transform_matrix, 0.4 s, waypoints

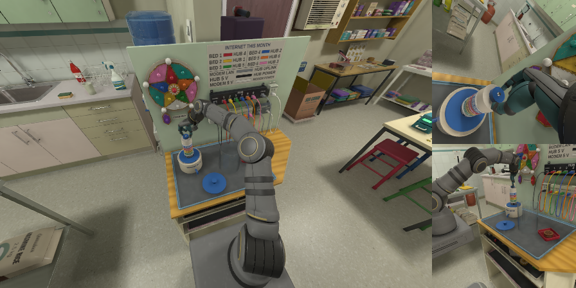R 631 102 262, 3 1 -100, 64 77 3, 20, tips 13 17 104, 13 63 105, 5 36 62. Base. Head -18 44. Camera 18 132 766, 68 -22 -69, -31 -95 0
matrix: -0.769 0.638 0.029 0.631 0.639 0.769 0.014 0.102 -0.014 0.029 -0.999 0.262; gripper: 0.020; thumb: 0.013 0.017 0.104; index: 0.013 0.063 0.105; middle: 0.005 0.036 0.062
base: 0.000 0.000 0.000
head: -0.315 0.768

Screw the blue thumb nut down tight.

matrix: -0.912 0.410 0.002 0.630 0.410 0.912 -0.002 0.106 -0.003 -0.001 -1.000 0.256; gripper: 0.015; thumb: 0.013 0.021 0.104; index: 0.013 0.057 0.105; middle: 0.005 0.036 0.061
head: -0.313 0.768
